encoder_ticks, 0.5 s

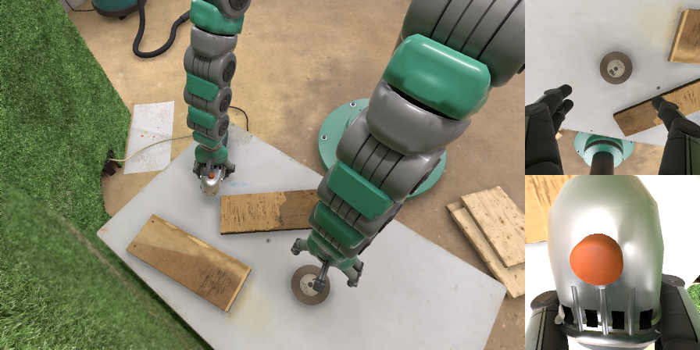R joints 5 35 -7 12 -18 7 65, 703 -164 42, 14 -3 -99, 75 -65 13, 33, tips 0 -30 143, 12 20 143, -12 21 144. L joints 2 27 2 17 -1 9 109, 670 264 184, 0 0 -100, 41 -91 0, 113, tips 0 66 146, 12 -64 147, -12 -65 147. Camera 848 335 856, -28 -42 -86, -78 62 -6
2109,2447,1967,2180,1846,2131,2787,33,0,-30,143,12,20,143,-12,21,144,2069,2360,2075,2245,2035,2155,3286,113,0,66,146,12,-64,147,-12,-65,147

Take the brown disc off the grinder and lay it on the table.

2110,2460,1969,2168,1853,2130,2780,17,0,-4,134,12,2,137,-12,6,141,2068,2360,2075,2245,2035,2155,3286,114,0,66,146,12,-65,147,-12,-65,146
